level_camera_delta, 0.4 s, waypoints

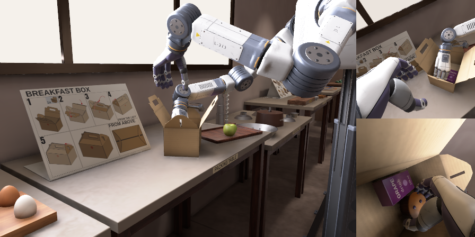R -3 305 1053, -32 93 -15, 31 -5 -95, 68, tips 15 5 125, 21 88 126, 4 88 125, -13 89 122, -28 90 108. L -4 57 862, 20 94 29, 67 9 -74, 59, tips 15 -10 125, 21 -84 126, 4 -84 125, -12 -85 122, -27 -87 109. Base. Camera 1138, 0 19 98, 100 0 0

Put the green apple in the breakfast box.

R499470500500500500501t500499500i500501500m500501500r500501500l500501500 L500500500500500500501t500500500i500500500m500500500r500500500l500500500 B500500500
